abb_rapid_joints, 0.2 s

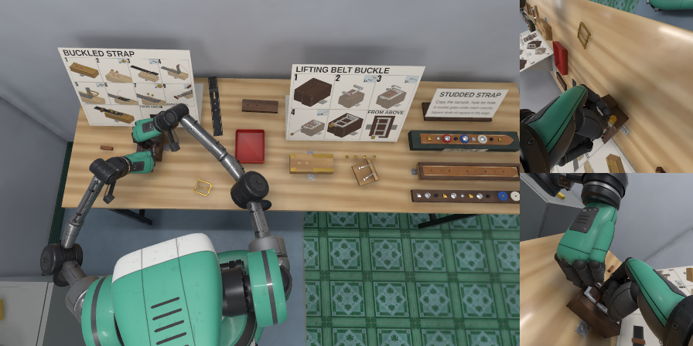R joints 86 1 -53 51 93 -72 -53, 600 135 65, -1 26 -97, -3 97 26, 0, tips 21 44 80, 17 50 125, 6 43 74, -10 40 66, -22 39 60. L joints 60 44 -36 114 64 -84 -71, 560 153 53, 66 19 -73, 17 91 38, 0, tips 9 -47 118, 17 -57 123, 6 -44 74, -10 -40 65, -21 -39 59. Torso joints 168. Base. Camera 121 -187 1149, 28 -5 -96, -16 -99 1
T_ROB_R: MoveAbsJ [85.7,0.6,-52.9,51.0,92.9,-72.4,-53.1], vmax, fine, tool0;
T_ROB_R: g_MoveTo 0.0;
T_ROB_R: Set_thumb [20.7,44.2,80.1];
T_ROB_R: Set_index [16.8,50.4,125.3];
T_ROB_R: Set_middle [6.1,43.4,74.4];
T_ROB_R: Set_ring [-9.5,40.4,66.4];
T_ROB_R: Set_little [-22.2,38.8,59.8];
T_ROB_L: MoveAbsJ [59.5,44.1,-35.6,114.0,64.5,-83.7,-71.1], vmax, fine, tool0;
T_ROB_L: g_MoveTo 0.0;
T_ROB_L: Set_thumb [8.6,-47.0,117.6];
T_ROB_L: Set_index [17.0,-57.2,122.8];
T_ROB_L: Set_middle [6.4,-43.5,73.5];
T_ROB_L: Set_ring [-10.0,-40.3,65.3];
T_ROB_L: Set_little [-21.4,-39.3,59.3];
Set_torso [168.2];
Set_base [0.0,0.0,0.0];

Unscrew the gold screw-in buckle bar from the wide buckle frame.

T_ROB_R: MoveAbsJ [85.9,0.1,-53.0,50.0,92.9,-72.3,-53.5], vmax, fine, tool0;
T_ROB_R: Set_thumb [20.7,44.3,80.0];
T_ROB_R: Set_index [15.8,54.4,126.2];
T_ROB_R: Set_middle [6.1,43.1,75.2];
T_ROB_R: Set_ring [-9.5,40.4,66.3];
T_ROB_R: Set_little [-21.7,38.1,60.2];
T_ROB_L: MoveAbsJ [59.3,44.3,-35.5,113.3,64.4,-83.6,-71.6], vmax, fine, tool0;
T_ROB_L: g_MoveTo 42.1;
T_ROB_L: Set_thumb [23.6,-2.2,124.4];
T_ROB_L: Set_index [12.5,-78.5,126.1];
T_ROB_L: Set_middle [6.4,-43.5,74.1];
T_ROB_L: Set_ring [-10.0,-40.3,65.9];
T_ROB_L: Set_little [-21.1,-39.3,60.0];
